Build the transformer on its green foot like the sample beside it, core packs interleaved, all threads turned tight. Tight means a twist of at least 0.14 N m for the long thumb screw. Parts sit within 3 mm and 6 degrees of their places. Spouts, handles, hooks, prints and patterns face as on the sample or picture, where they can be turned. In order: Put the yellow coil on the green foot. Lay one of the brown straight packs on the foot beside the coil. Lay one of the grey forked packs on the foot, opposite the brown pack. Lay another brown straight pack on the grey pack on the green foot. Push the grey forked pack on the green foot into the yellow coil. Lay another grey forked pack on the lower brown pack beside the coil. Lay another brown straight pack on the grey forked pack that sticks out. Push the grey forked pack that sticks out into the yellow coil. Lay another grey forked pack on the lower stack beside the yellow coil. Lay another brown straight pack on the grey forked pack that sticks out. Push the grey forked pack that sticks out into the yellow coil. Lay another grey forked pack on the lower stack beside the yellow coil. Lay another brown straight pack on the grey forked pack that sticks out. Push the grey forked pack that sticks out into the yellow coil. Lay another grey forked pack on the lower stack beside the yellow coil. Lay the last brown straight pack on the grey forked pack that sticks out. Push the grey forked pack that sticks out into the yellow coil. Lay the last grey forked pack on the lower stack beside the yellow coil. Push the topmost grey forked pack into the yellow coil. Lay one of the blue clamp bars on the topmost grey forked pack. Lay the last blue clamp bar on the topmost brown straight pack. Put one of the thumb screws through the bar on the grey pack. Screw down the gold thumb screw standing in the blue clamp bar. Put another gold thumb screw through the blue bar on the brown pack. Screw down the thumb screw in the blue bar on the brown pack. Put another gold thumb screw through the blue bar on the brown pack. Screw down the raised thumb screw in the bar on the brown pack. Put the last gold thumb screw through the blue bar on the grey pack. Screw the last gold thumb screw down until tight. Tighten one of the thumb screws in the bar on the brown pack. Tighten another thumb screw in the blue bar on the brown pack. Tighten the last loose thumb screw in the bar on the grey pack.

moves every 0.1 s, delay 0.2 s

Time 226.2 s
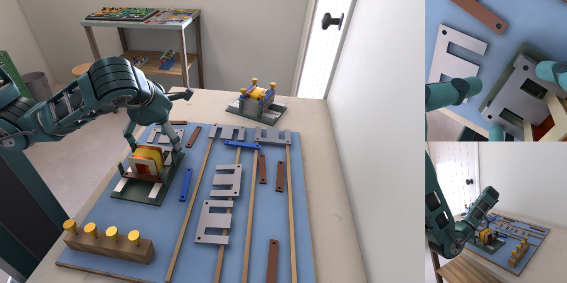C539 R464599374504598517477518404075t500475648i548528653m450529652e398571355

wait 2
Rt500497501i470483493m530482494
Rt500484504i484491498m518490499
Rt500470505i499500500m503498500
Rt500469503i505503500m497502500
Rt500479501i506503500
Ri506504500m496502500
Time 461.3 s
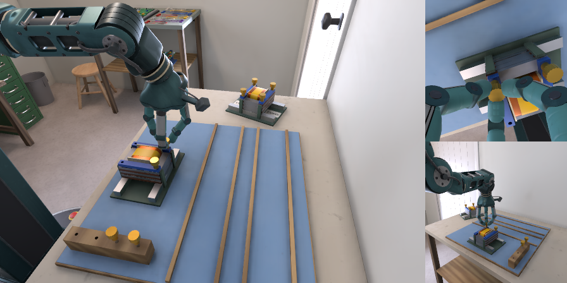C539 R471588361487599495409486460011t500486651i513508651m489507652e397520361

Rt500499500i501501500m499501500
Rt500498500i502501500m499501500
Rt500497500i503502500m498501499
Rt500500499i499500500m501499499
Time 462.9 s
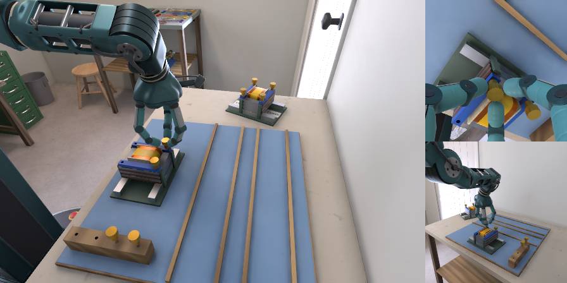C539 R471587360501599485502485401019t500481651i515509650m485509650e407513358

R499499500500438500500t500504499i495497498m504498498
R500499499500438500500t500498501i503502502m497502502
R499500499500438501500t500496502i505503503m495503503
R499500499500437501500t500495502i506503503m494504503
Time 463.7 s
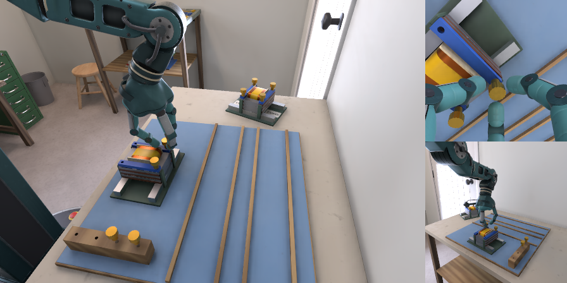C539 R471587360514599504596486523027t500478653i519511653m482511652e418503363

R500500500499438500500
R500500500499438500500
R500500500499437500500
R500500500500437500500
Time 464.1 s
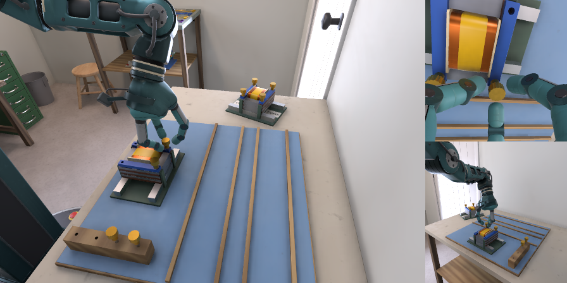C539 R471587360506599513542486589027t500478653i519511653m481511652e411510366

R501500500500437500500
R501501500500438500500
R500501500500438500500t500506500i495497500m504498500
R500502500500439500500
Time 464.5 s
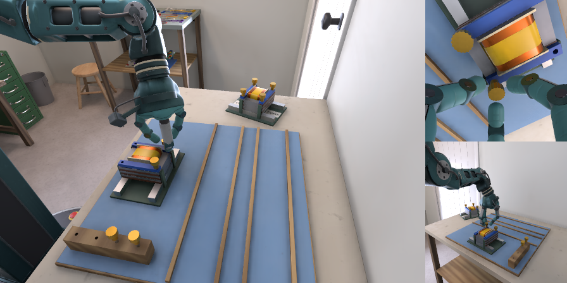C539 R471587360494599513457486589027t500478653i519511653m481511652e402517366

R500501500499451499500t500506499m504498500
R501500499499474499500i496498499m503498499
R500500499500491500500t500507497i491495496m508495496
Rt500508496i489494494m510494494
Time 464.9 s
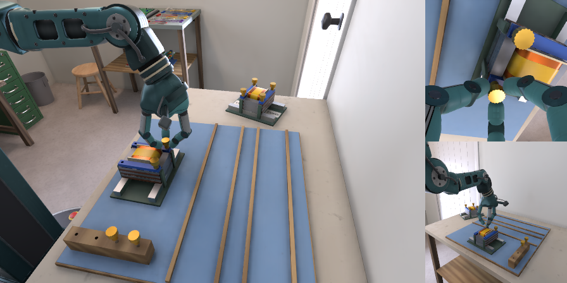C539 R471587360487599504405486529017t500484653i515509653m485509652e397520364

Rt500506497i493496496m508495496
Rt500505498m507496497
R499500500500511500500
R498500500500532500500i493496496m508495496
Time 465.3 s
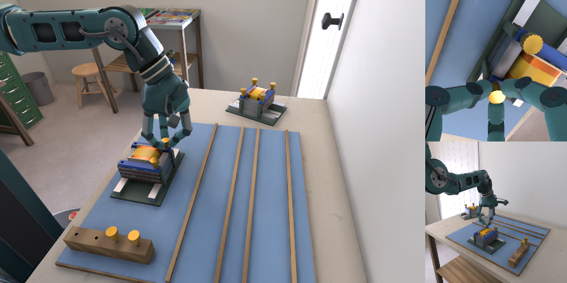C539 R471588360486599503403486521013t500486652i513507652m486508652e396520363

R498500499500550500500
R499500499500559500500
R499500500500562500500
R499500500500563500500t500507497i492496496m509495495
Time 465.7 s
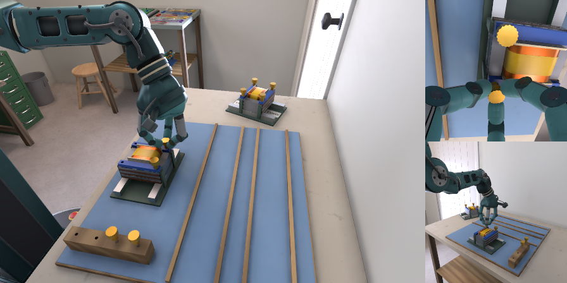C539 R471588360490599509425486565013t500486652i513507652m486508652e398520364

R499500500500563500500i491495496
R499500500500563501500
R500500501500562501500
R500500501500562500500
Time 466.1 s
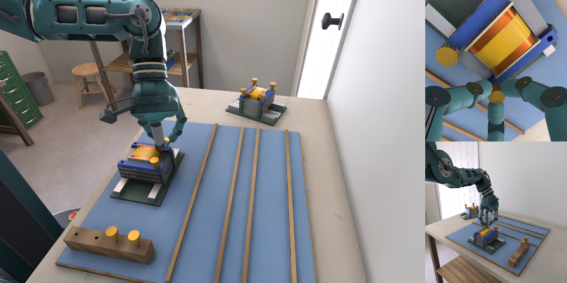C539 R471588360501599514503486599013t500486652i513507652m486508652e405515366

R500499501500562500500t500506497i492496496m508495496
R500499501500563500500
R501500501501563500500
R501500500501563499500
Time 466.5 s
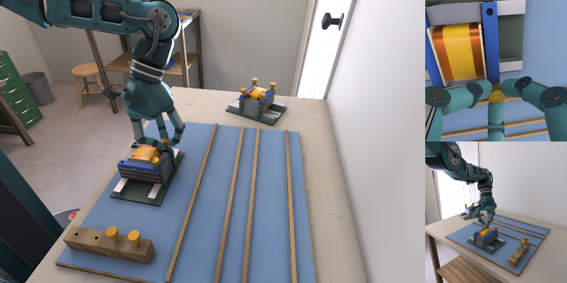C539 R470588360511599508579486560013t500486652i513507652m486508652e415506365

R501499500501563499500
R502499500501563500500
R502500500501563500500
R502500499500564499500
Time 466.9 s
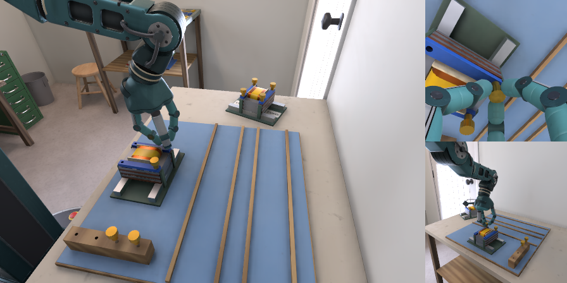C539 R470588361514599496596486477013t500486652i513508652m486508652e419502362

R502500499500564498500
R502500499501564498500
R501500498501564499500
R501500498500563499500
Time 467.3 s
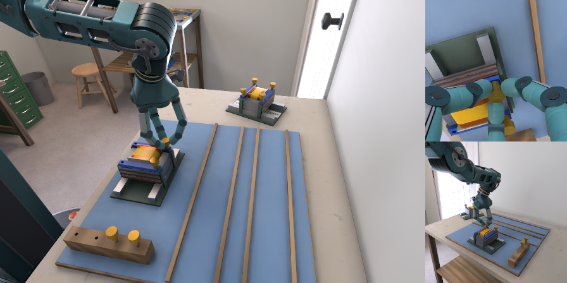C539 R471588361505599486542485411013t500486652i513508652m486508652e413508359

R501500498500563499500i491495495
R500499498500563498500
R500499497500564498500
R500500498500562498500t500508496i491495495m509495495
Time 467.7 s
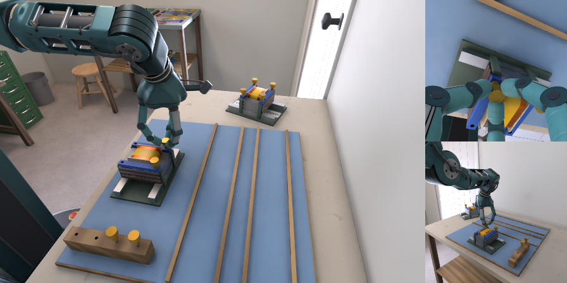C539 R471588361492599487457485411013t500486652i513507652m486508652e404515359

R500499498499557499500t500506498i493497497m506496497
R500499498499541499500t500502499i498499499m502499499
R500499499499523498500t500499500i501500500m499500500
R499499499499510498500t500499500i501501500m499501500
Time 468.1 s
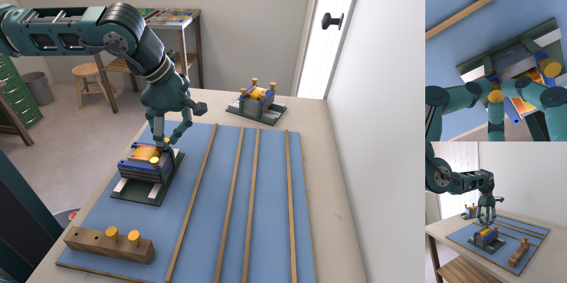C539 R471588360486599495408485464013t500485652i513507652m486508652e398520361

Rt500498500i502501500m499501500
Rt500498500i502501500m498501500
R501500500t500497499i503502500m498501500
hold
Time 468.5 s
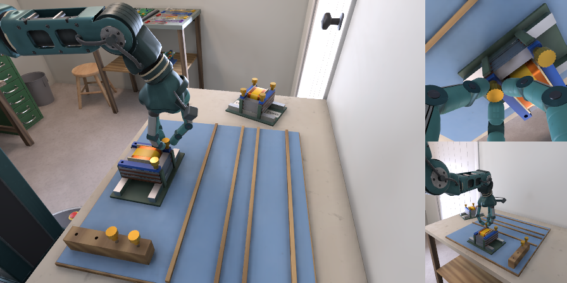C539 R471587360486599498402486485018t500482653i514508652m485509652e396520362

R501500500i502501500
R501500500500497500500t500496500i504502500m496502500
R501500500501491500500i504502500
R500500501501477501500
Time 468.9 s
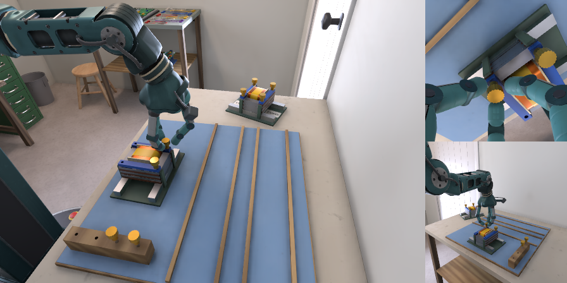C539 R471588360487599497402486484023t500480652i517510652m483510652e396520362

R499499501500459501500
R499499500500445500500t500499500
R500499500500439499500
R500499500500438500500
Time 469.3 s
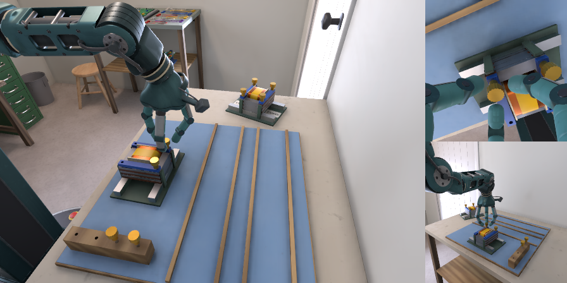C539 R471587360488599492417485446030t500477652i521512652m480512652e398519361

R500499501500437500500t500505498i493496497m507496497
R500500500501437500500t500500501i499499500m501500500
R500500500501437500500t500502500i496498499m503498499
R500500499500437500500t500511496i486492493m514492493
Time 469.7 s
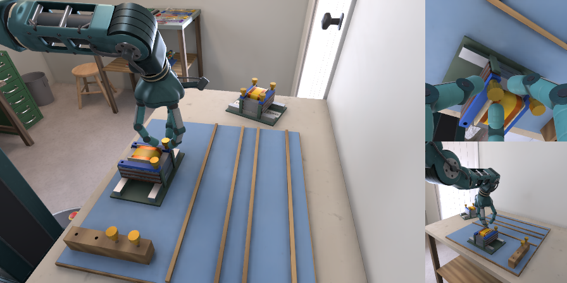C539 R471587361499599485490485402025t500478651i518510651m482510651e405515359

R499500500500438500500t500499500i501501501m499501501
R499499500500438501500t500506498i493496497m507496497
R499499500500437501500t500496503i507504504m493504504
R500499499500437500500t500498502m495503503
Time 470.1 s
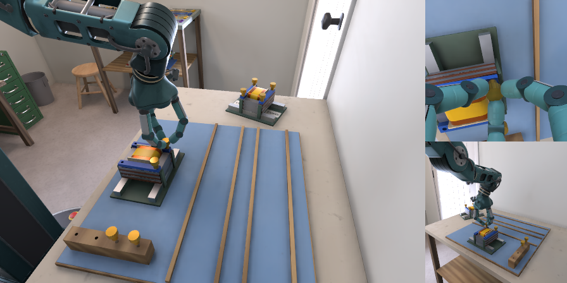C539 R471587360511599490570486430017t500481651i514508650m486508650e414507359

R500500500500438500500t500496502i507504503
R500500500500438500500i503501501
R500500500500437500500i500500499
R500500499499437500500
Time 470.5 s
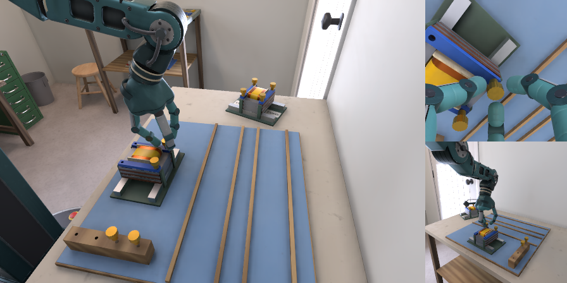C539 R471587360514599502598486510026t500479653i520511653m482511653e420501362

R501500499499437500500t500501500
R500500499499437500500t500501500
R501500500500437500500
R500500501500438500500
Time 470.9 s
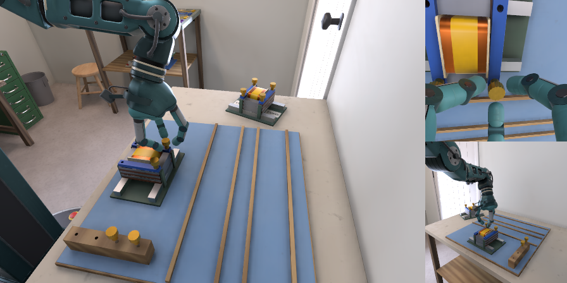C539 R471587360508599512554486583026t500479653i519511652m481511653e414507365

R501500500500438500500
R500500500500438500500
R500500500500437499500
R500501500500438499500t500506500i497498501m505497500
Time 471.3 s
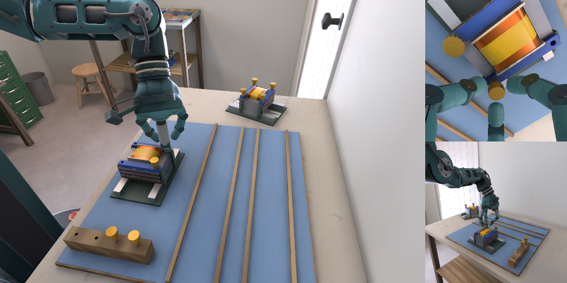C539 R471587360495599514469485594026t500479653i519511652m481511653e405515366

R500502500500439499500
R501501500500449499500i496498500
R501501500500471499500t500502499i498499499m503498499
R500500500500490500500t500501500i497498500
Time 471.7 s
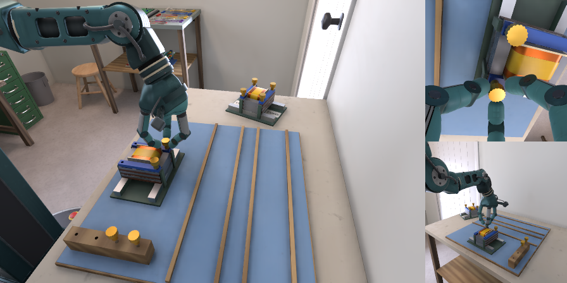C539 R471588360487599506408486537018t500484653i517510653m485509653e398519364

hold
Ri497498500
R499500499500509500500i497498499m502499499
R498501499500529500500
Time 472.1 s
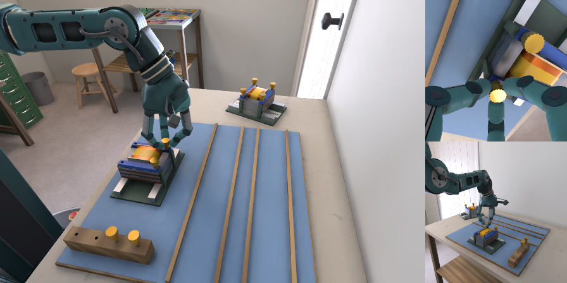C539 R472587360486599503403486522016t500485653i515509653m486508653e397520363

R498501499499548501500t500500499i497498499m503498499
R498501499499558501500
R499500499499562500500
R500500500500563499500t500502499i498499499
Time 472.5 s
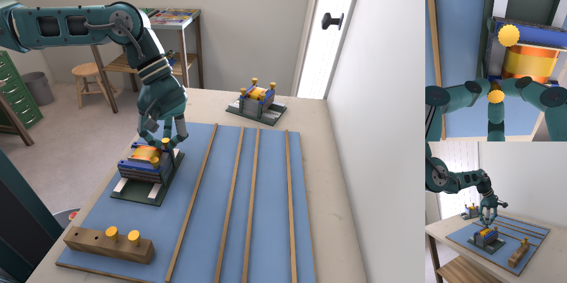C539 R471588360489599509424485563015t500484653i513508653m486508653e398519364

R500500499500563499500m504498498
R500500499500563500500t500503499
R500499500500562501500
R500499500500563501500m504497498
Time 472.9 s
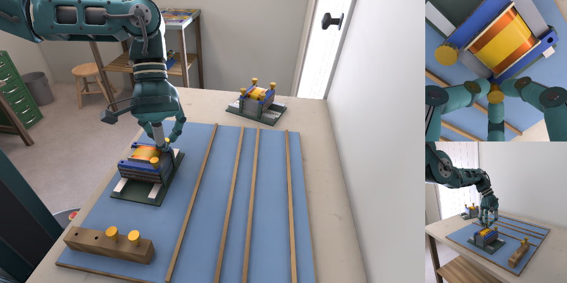C539 R471588360499599514490486598015t500484653i513507653m486508653e405515366

R500499500500563500500t500503499
R499500501500563500500m504498498
R498500502500562500500m503498499
R499500502501562500500t500502500i495497498
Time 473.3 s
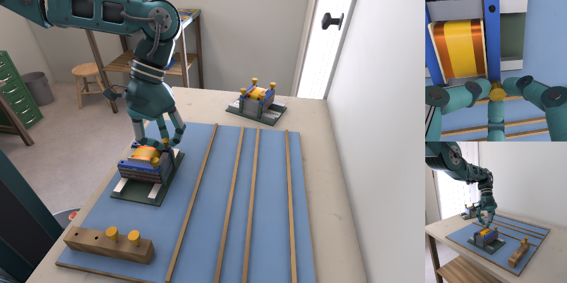C539 R471588360511599508578486562014t500485652i515509653m488507652e415506365

R500500502501563500500
R501500501501563500500i495497498m503498499
R501500501500563500500i495497497
R501500501500563499500
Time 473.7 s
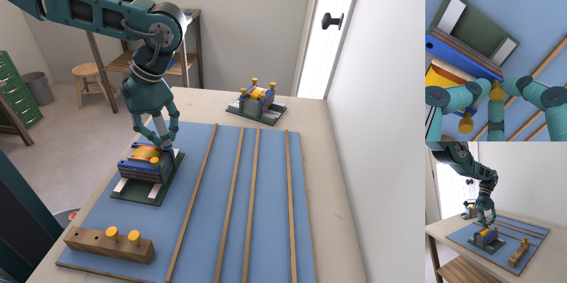C539 R471588360514599496597486479014t500485653i514508653m487507653e420501362

R502500501500563499500i495497497
R502500500501563499500
R502500499501562499500t500503498i495497497
R501501499500562500500i495497497m503498498
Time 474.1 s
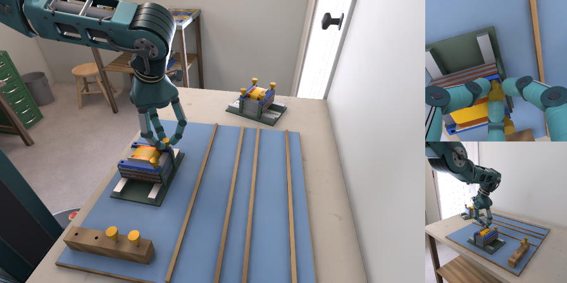C539 R471588361506599487544485411014t500484653i514508653m487508653e413508359

R501500499500563500500t500504498
R501500499500563499500
R501500499500562499500i495497498
R500500499500561499500t500505498
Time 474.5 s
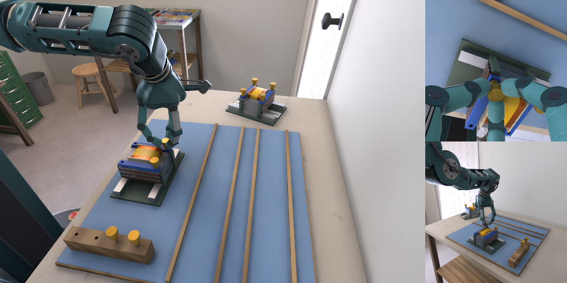C539 R471588360495599486469485406014t500484653i513508652m487508653e404515359

R500500499500557500500t500501498i498499498m500500498
R500500499500542500500t500497498i502501498m497502498
R500500500500525500500t500497498i503502498m496502498
R500500500500511499500t500496499i504502499m497502499
